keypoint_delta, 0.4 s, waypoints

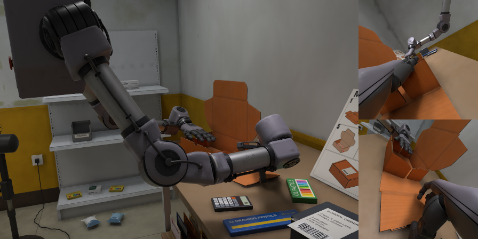R 235 375 872, 2 99 15, 14 -15 98, 35, tips 14 12 112, 24 80 113, 5 44 74, -11 40 66, -27 38 60. L 43 382 1156, 11 87 -47, -48 46 74, 29, tips 54 -104 74, 30 -143 97, 5 -154 102, -20 -145 97, -44 -122 86. Base. Camera 387, -1 21 98, 100 5 0

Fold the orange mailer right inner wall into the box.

R491455514501500503496501495t504503499i500500500m500500500r500500500l500500500 L499510499492502501498497495t501501501i500500500m500500500r500500500l500500499 B500500500
